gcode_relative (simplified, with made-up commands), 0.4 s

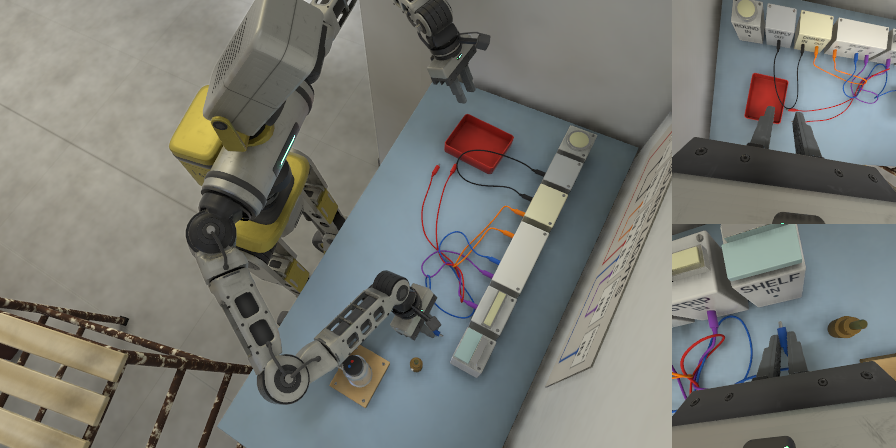R 479 -175 55, 46 -7 -88, -16 -99 0, 11. L 392 333 268, 43 -11 -90, -26 -97 0, 27. Base. Camera 525 -426 1274, -27 32 -91, 92 37 -14

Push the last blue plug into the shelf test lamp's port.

T1 G91 G1 X30.9 Y-6.3 Z-8.8 A0.0 B0.5 C-0.5 S0.0
